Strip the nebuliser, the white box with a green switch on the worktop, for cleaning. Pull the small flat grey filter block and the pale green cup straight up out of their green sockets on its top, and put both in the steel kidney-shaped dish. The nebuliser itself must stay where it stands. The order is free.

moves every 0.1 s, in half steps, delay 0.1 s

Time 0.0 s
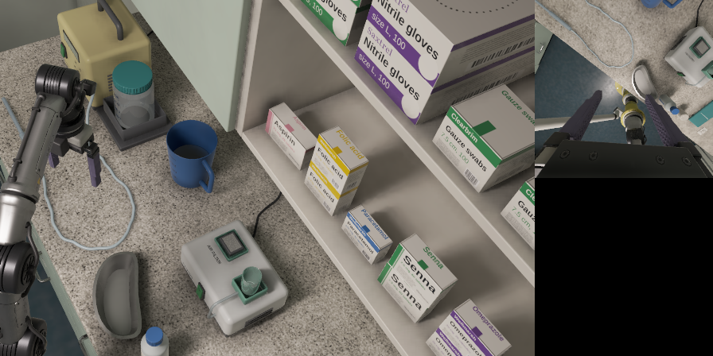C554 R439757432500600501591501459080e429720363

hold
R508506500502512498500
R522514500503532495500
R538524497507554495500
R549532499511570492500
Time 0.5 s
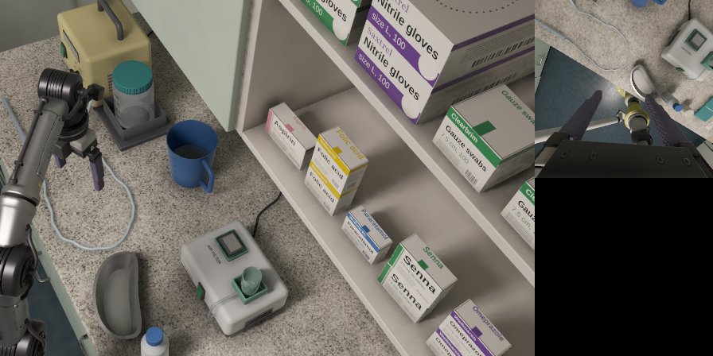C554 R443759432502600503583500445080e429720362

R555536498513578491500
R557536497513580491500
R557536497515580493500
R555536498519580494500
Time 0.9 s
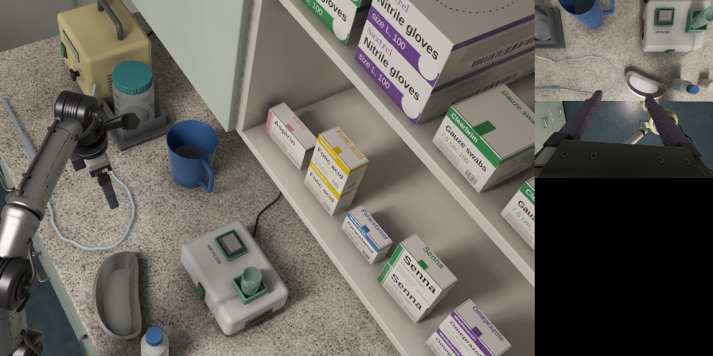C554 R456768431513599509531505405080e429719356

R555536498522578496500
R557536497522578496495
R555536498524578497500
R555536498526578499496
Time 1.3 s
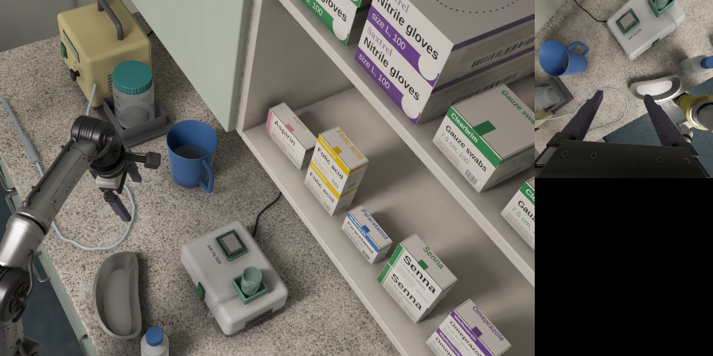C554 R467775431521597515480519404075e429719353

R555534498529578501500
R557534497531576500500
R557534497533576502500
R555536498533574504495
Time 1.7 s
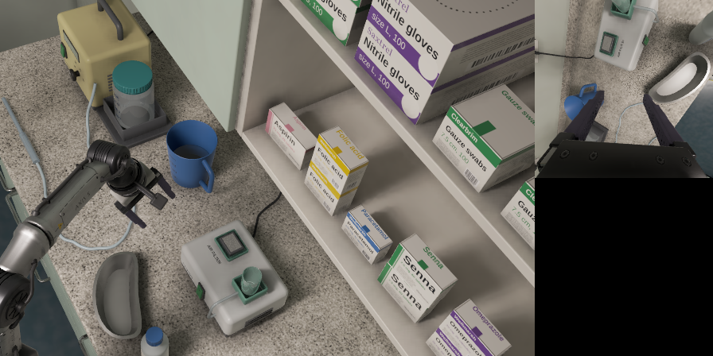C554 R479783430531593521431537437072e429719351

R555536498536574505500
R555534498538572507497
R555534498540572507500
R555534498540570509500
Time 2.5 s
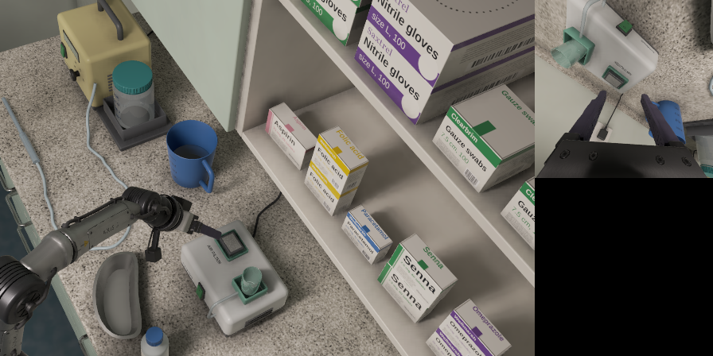C554 R504798429548582531420527553064e433721354

R546530497543556510500
R536522497534542510500
R522512498522526506500
hold
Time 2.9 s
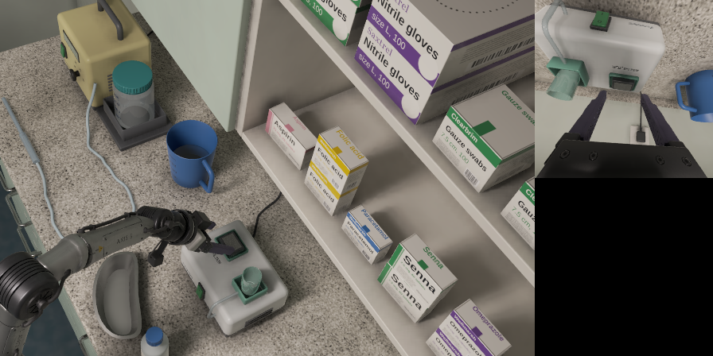C554 R513805429554576535446500584064e437724357

R502500500502502500500
R500500500
hold
hold
R511514506
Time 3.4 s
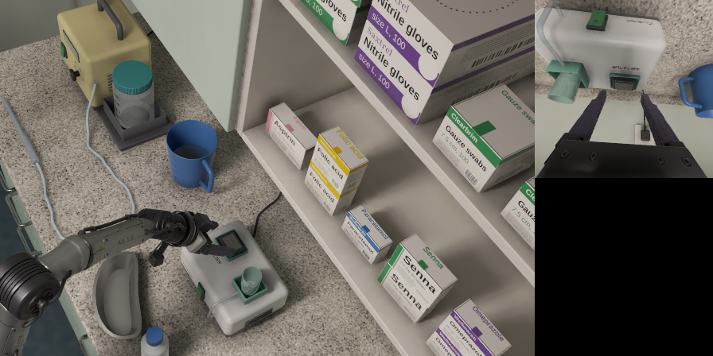C554 R514804429555576535447500585064e437724357

R521528512500502500500
R525534515
R525530515
R520524510
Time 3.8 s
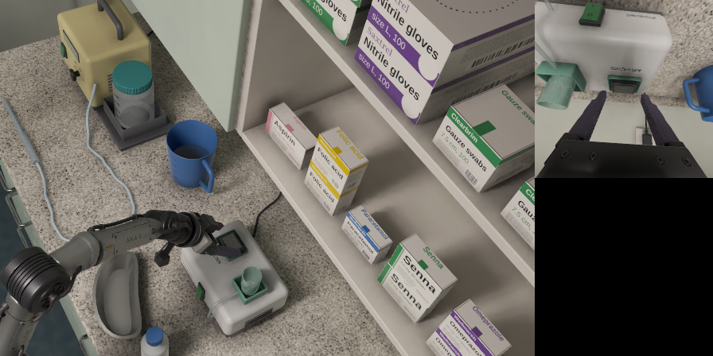C554 R517809431555576534447500585064e441726361

R511516506
R505506503
hold
hold
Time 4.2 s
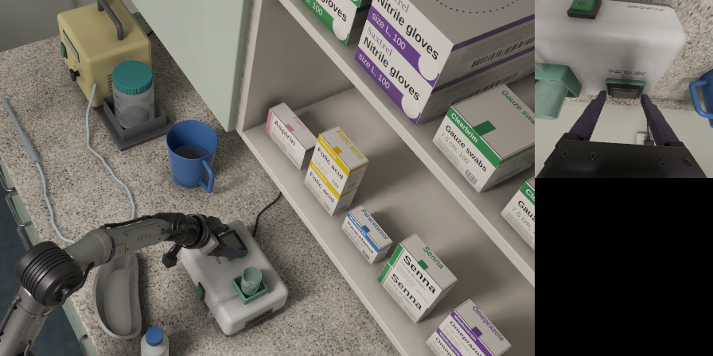C554 R520813433555576534447500585064e444728365

R500500500500500500478
hold
hold
hold
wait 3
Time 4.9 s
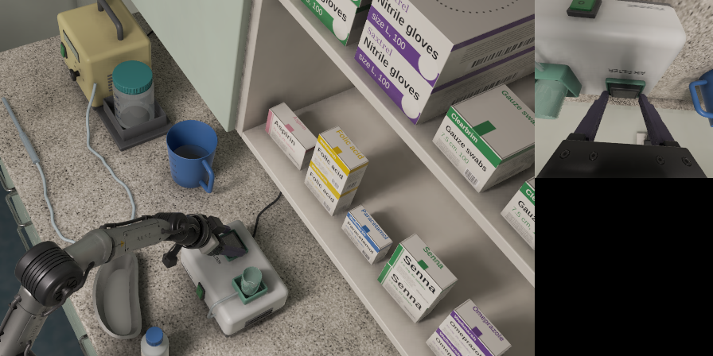C554 R520813433555576534447500585049e444728365

hold
hold
R500500500500500500490
hold
hold
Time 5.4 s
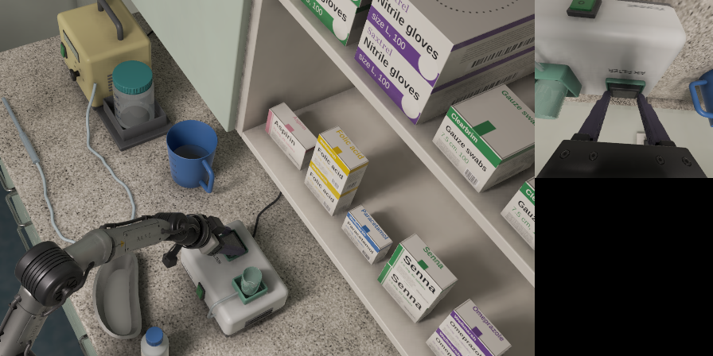C554 R520813433555576534447500585048e444728365

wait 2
R500482500
R500466500
R500458500
R500458500
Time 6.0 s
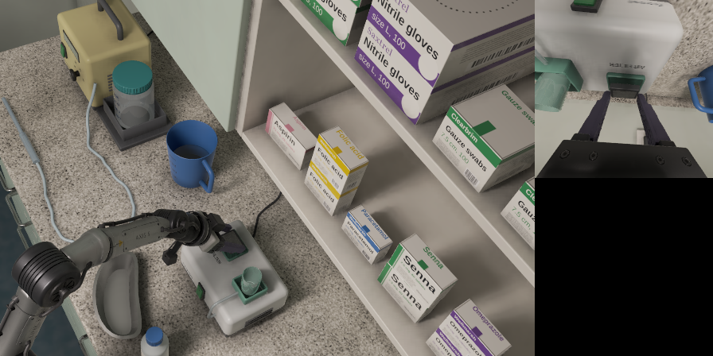C554 R520809433555576534447500585048e443726363

R500472500
hold
hold
hold
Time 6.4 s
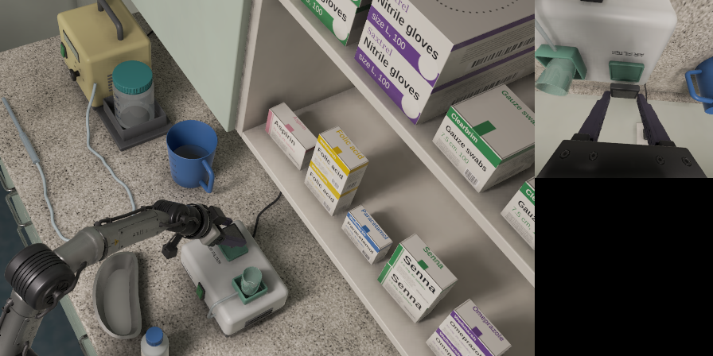C554 R520804433555576534447500585048e442725362

R477500488498502500500
R452500475498504502500
R432502464499506504500
R418508457499508504500
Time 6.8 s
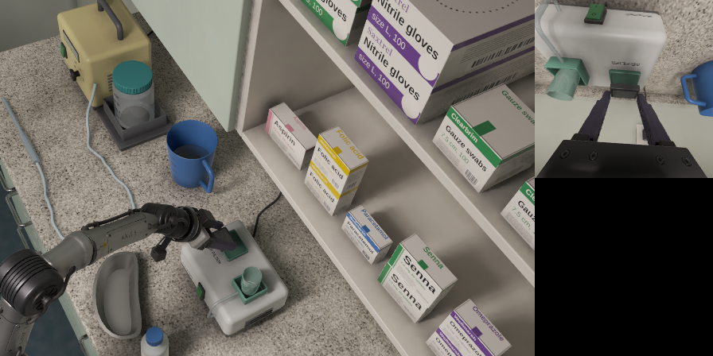C554 R511804428555577532450500586048e436724356

R412512454497508505500
R410516454497508505500
R412524454497510507500
R414528453497510507500e474500450
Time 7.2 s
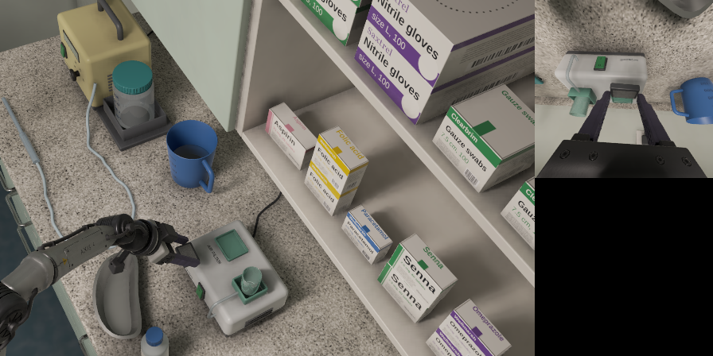C554 R492807418555579527456500590048e426724344

R412530456497508505500e480500451
R412530456499508504500
R414532455497508507500
R416538457497508507500
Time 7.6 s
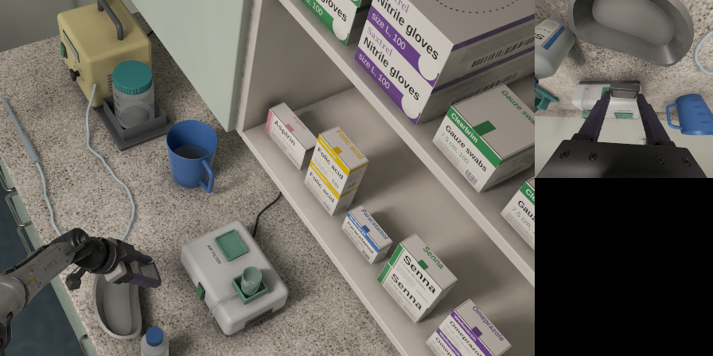C554 R473814408554581523461500592048e423725333

R428556463497508505500
R443572470
R464578481498502502500
R482576491
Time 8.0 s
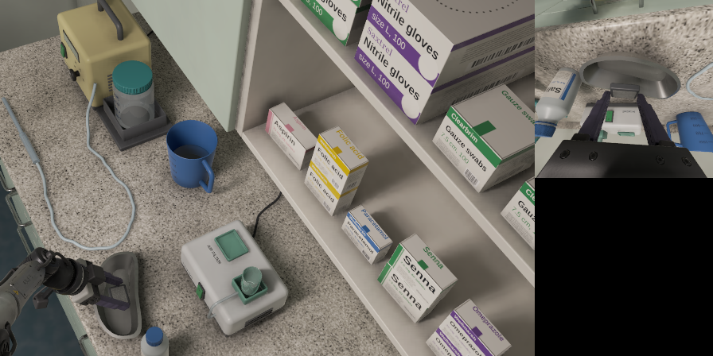C554 R461826401554582520465500594048e425727332

R493558497
R498534500500500502500
R500516500
hold
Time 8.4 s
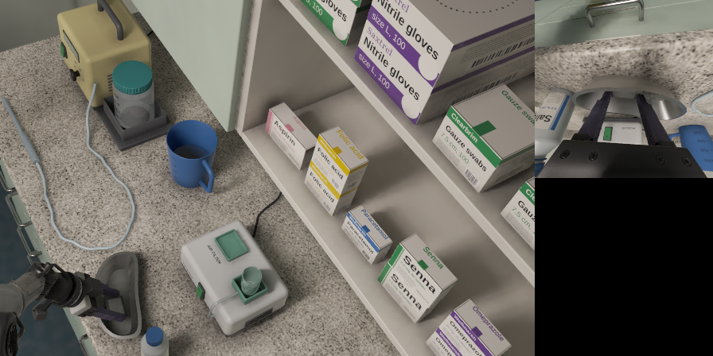C554 R460837401553582519465500594048e426730339

hold
R500500500500500500510
R500500500500500500508
hold
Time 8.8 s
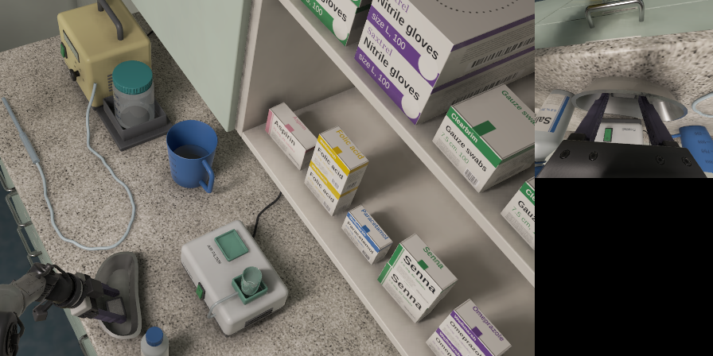C554 R460837400553582520465500594058e426731340

hold
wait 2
R500474502
R502444502
R512422500500498500500
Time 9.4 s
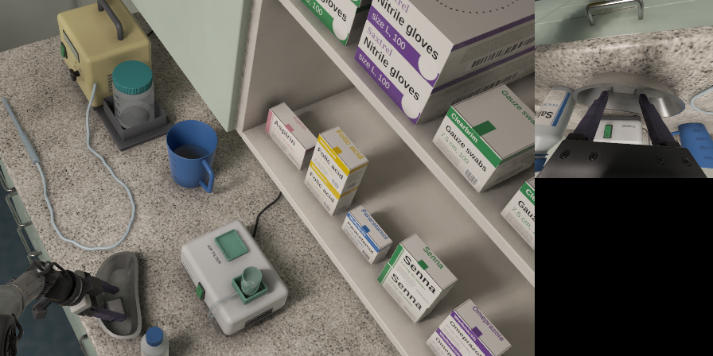C554 R460833401553582520465500594056e426730338

R529412501500496498500
R557420501501496496500
R580436503501494496504
R594452504501492496500
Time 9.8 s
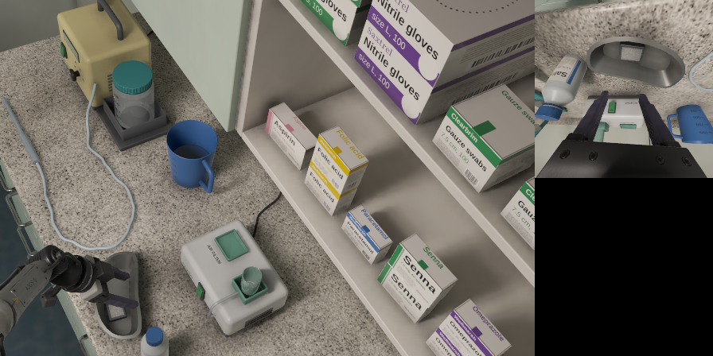C554 R471814401553582523462499592056e421726326

R603462505501492496505
R604466502501492496500
R604466502503492493500
R605468504503492493500
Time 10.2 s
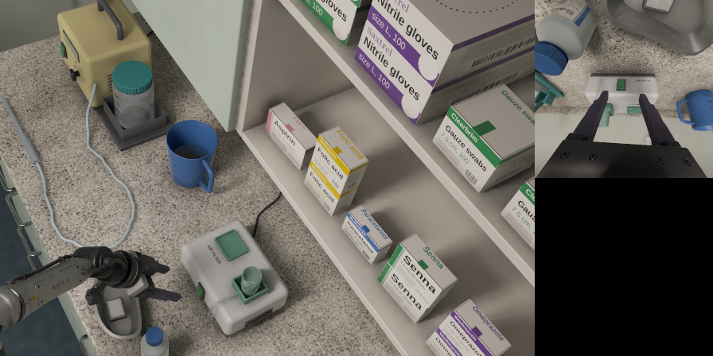C554 R491807402553580526457499590057e418723332

R607468504501492494500
R606466502501492494500
R602468503501492494500
R584474502501494496500
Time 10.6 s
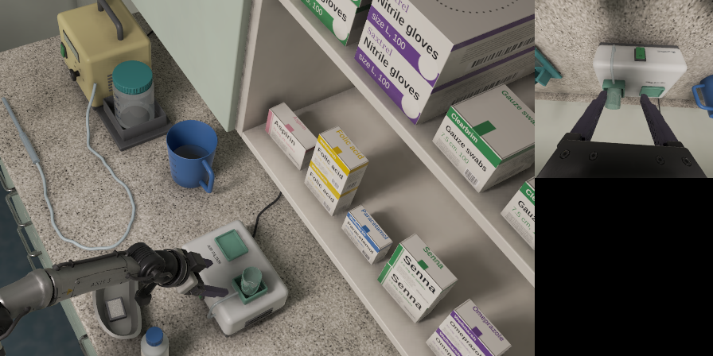C554 R514799403554578531451499587061e424720343

R559482501501496496500
R533490500
hold
hold
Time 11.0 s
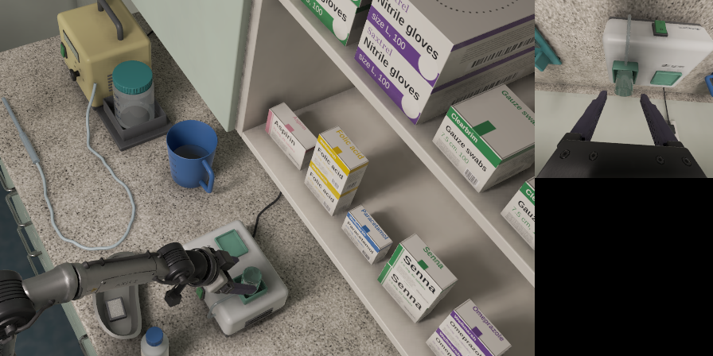C554 R525796403555577533449500586061e432720348

hold
hold
R514520510
R528538517
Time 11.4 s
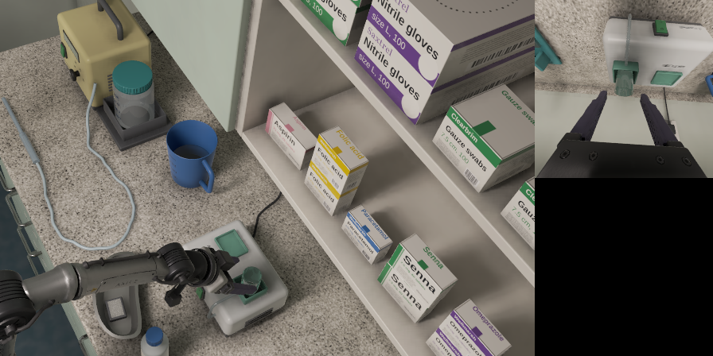C554 R525796403556576533449500586061e432720348

R530540517
R525532512
R513518506
hold
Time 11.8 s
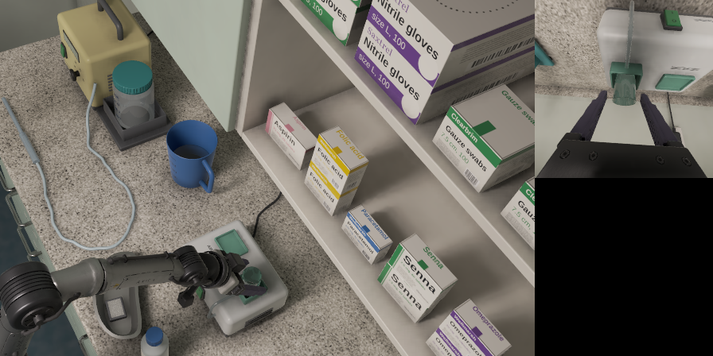C554 R531804406555577533449500586061e440722353

R500500500
R500502500500500500469
hold
hold
hold
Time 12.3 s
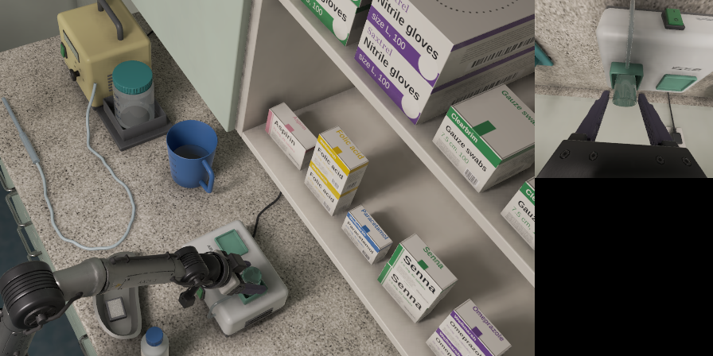C554 R531805407556576533449500586046e441722353

hold
hold
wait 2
R500488500
R500476500
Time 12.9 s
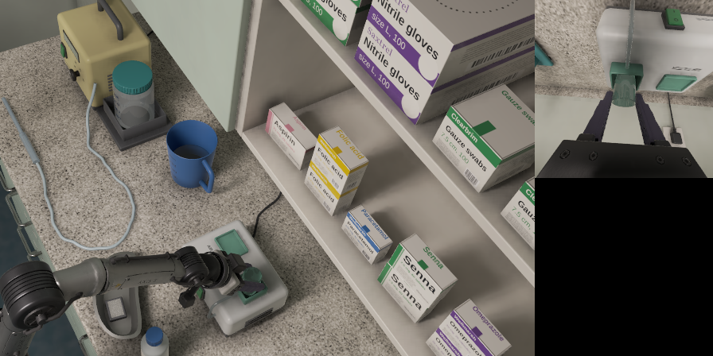C554 R531804406555576533449500586040e441722353

R500460500
R500452500
R500458500
R500468500
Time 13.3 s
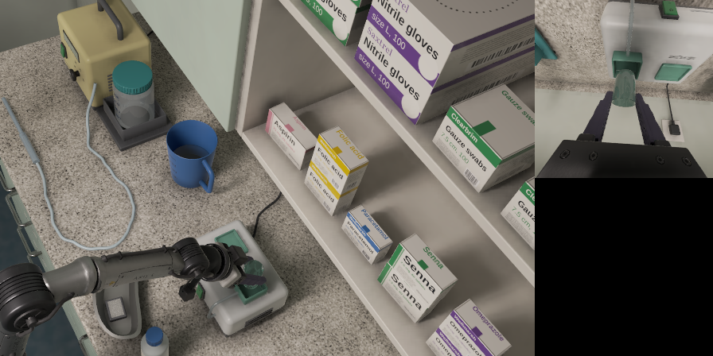C554 R531796406555576533449500586040e438721351

R500482502
hold
R500500500
hold
R496500499
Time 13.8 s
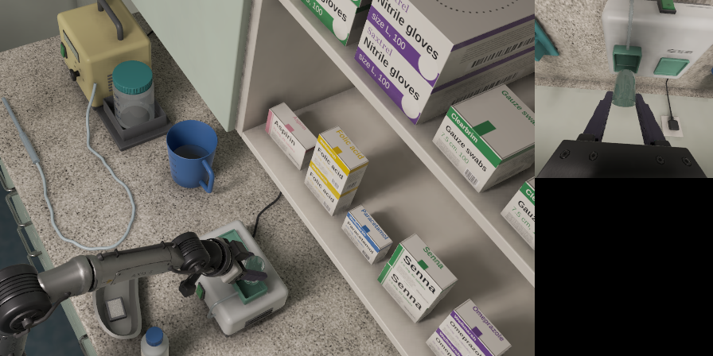C554 R531793407555576533449500586040e437721351

R472500503500496502500
R445500509498494502500
R419502512498490502500
R401506513498488502500
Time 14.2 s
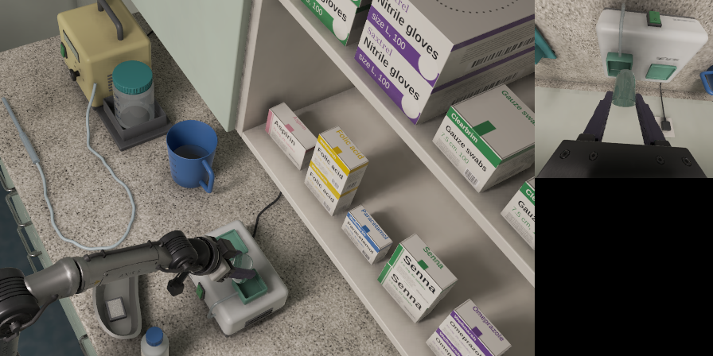C554 R522793408554577534446500584040e433720349

R395514514498488502500
R395520516498486502500
R395528516498486502500
R397532516499488504500
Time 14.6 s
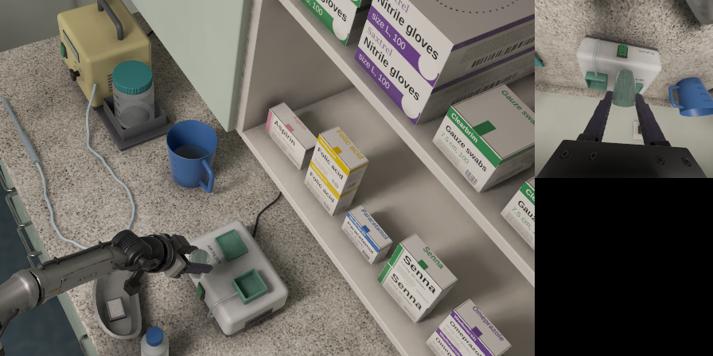C554 R497797411549578539437501578040e420721337

R397534516499488504500
R397534516498486502500
R397536514498486502500
R399542513499486504500
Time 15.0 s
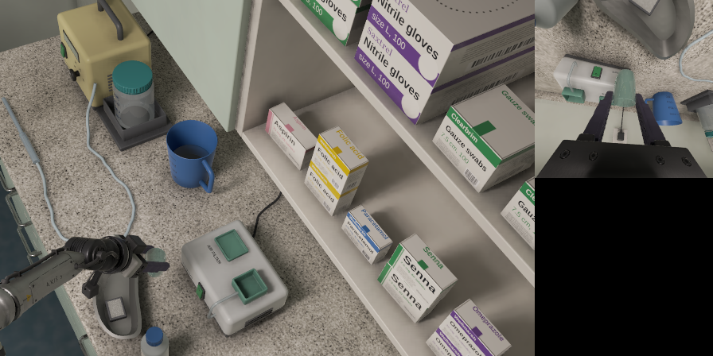C554 R477803414545579542431501573040e418722330

R411556515501488504500
R427572512500492502500
R452582507
R476582505
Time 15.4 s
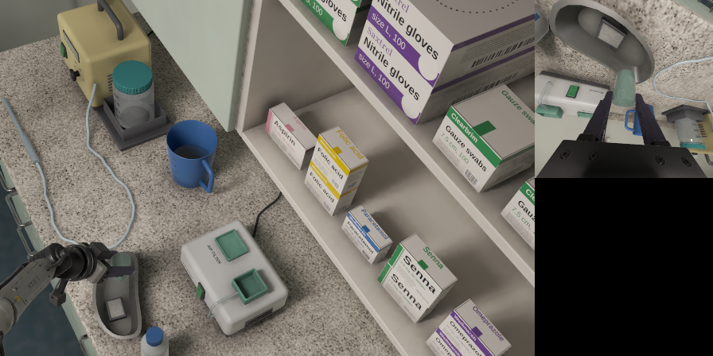C554 R460816416542579545426501568040e423726327

R490562502
R496538501e504510520
R500518500
hold
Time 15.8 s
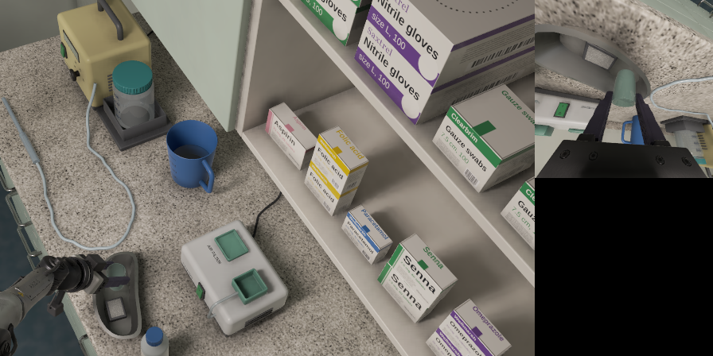C554 R458828417541579545426500567040e424730334

hold
hold
R500500500500500500516
hold
hold
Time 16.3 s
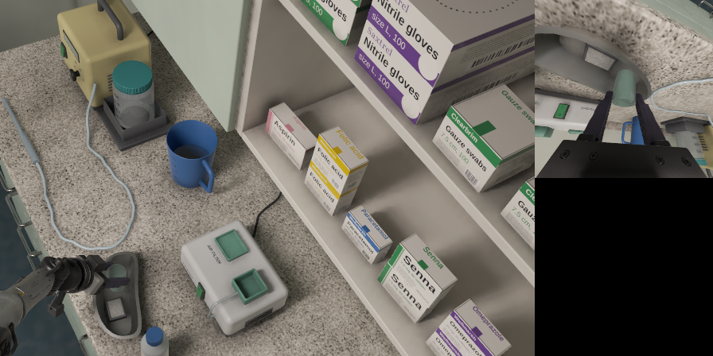C554 R458828416541579545426500568041e424730334

hold
R500496498
R497476496
R495452495
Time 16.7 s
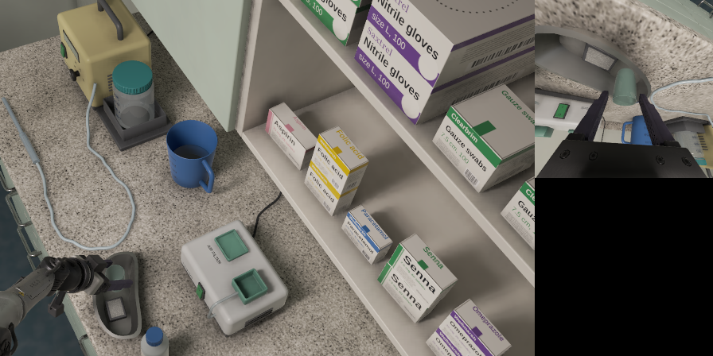C554 R458827416541579545426500567056e424729333

R495428493
R493414493500500500524
R493424493
R495444495
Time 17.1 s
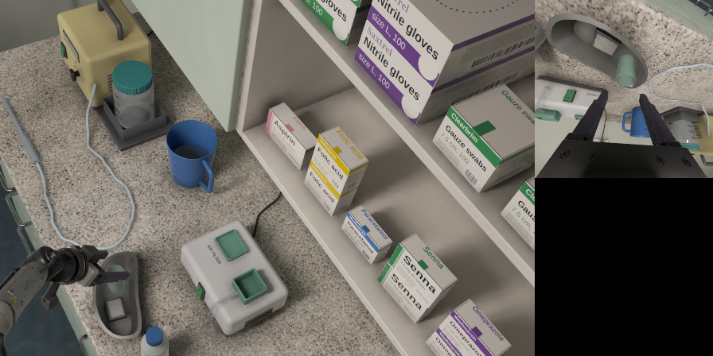C554 R456813415541579545426500567065e424725325

R497470496
hold
hold
hold
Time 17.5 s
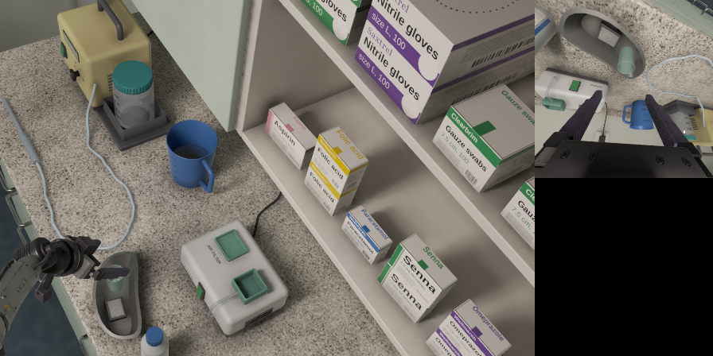C554 R456806414541579545426500567080e424725320

hold
hold
hold
hold
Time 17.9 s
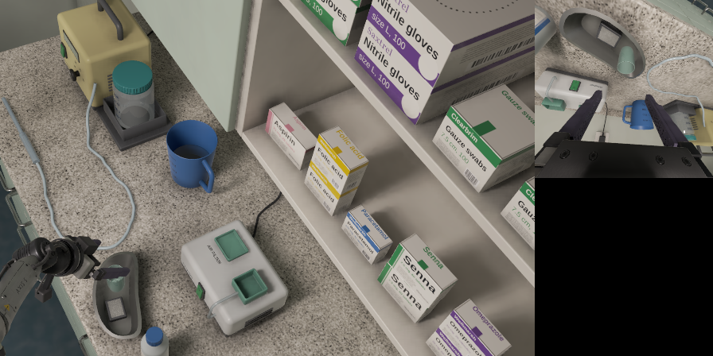C554 R456806414541579545426500567080e424725320

hold
hold
hold
hold
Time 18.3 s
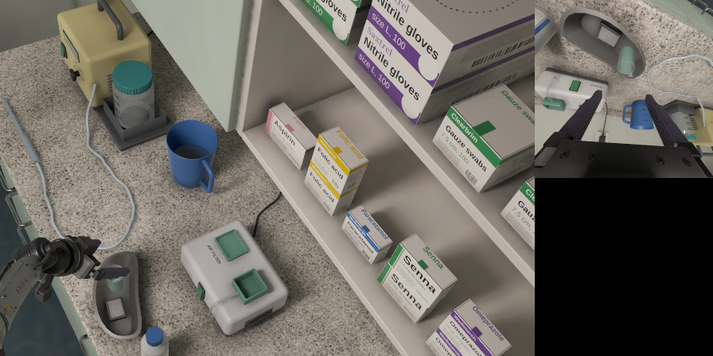C554 R456806414541579545426500567080e424725320

done
